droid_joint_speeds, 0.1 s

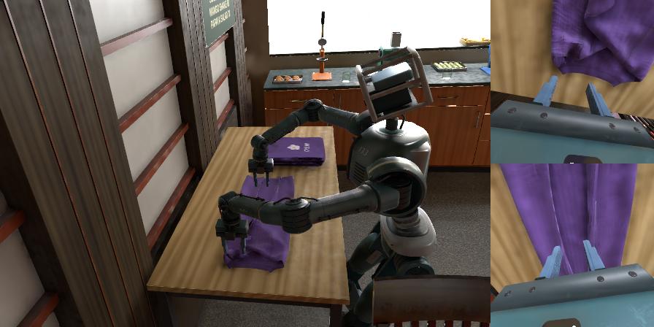R joints 94 45 -110 86 -86 73 -55, 519 -268 901, 0 -1 -100, -100 -8 0, 42. L joints 89 28 -105 69 95 -75 -50, 567 178 887, 0 -1 -100, -100 1 0, 56. Torso joints 408. Base. Camera 289 1247 1811, 17 -87 -46, -98 -16 -7

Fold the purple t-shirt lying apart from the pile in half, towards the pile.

[0.00, -0.18, 0.04, 0.44, -0.17, -0.04, 0.03, 0.57, -0.01, -0.02, 0.04, -0.05, -0.02, 0.01, 0.60, 0.49, 0.000, 0.000, 0.000, 0.00]
